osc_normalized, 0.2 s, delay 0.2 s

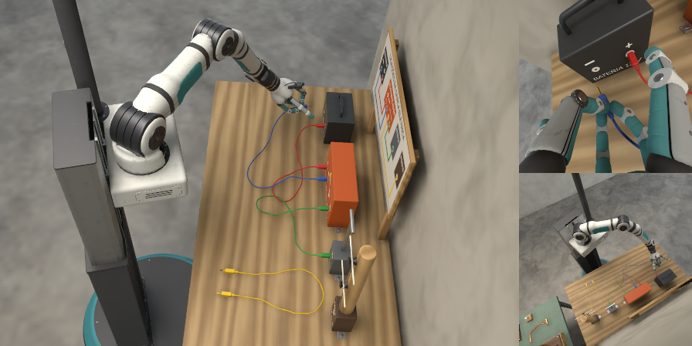R 669 406 90, 70 -15 -69, -70 0 -71, 4, tips 0 -4 137, 90 -29 145, 12 5 142, -12 6 141, -99 -32 140. Base. Camera 85 -1006 1600, 18 59 -79, 97 -24 5

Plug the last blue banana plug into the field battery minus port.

[0.051, -0.005, -0.042, 0.046, -0.035, -0.077, 1.00, 0.000, 0.000, 0.000, 0.000, 0.000, 0.000, 0.000, 0.000, 0.000, 0.000, 0.000, 0.000, 0.000, 0.000, 0.000, 0.000, 0.000, 0.000]
